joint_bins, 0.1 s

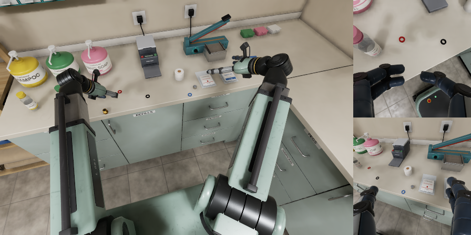R joints 40 101 15 51 -74 29, 567 -369 248, 78 31 -54, 34 -94 -5, 126, tips 0 -75 146, 12 74 147, -12 74 147. L joints 6 93 87 21 -71 54, 653 147 112, 41 -29 -87, -48 -87 7, 25, tips 0 22 129, 12 -20 130, -12 -20 130. Torso joints 687. Camera 29 -19 746, 54 -14 -83, -26 -97 0

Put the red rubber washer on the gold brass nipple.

128 128 128 128 128 128 255 128 128 128 128 128 128 128 128 128 122 126 144 116 126 137 54 128 128 128 128 128 128 128 128 128 128
